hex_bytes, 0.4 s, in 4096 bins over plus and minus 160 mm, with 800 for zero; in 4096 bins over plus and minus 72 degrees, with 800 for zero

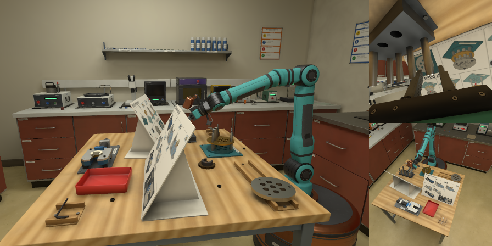R -6 297 1261, -79 57 22, -27 0 -96, 36. Base. Camera 1262, 0 23 97, 100 0 0

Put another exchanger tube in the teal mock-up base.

80F7EE807800800800ACA800800800
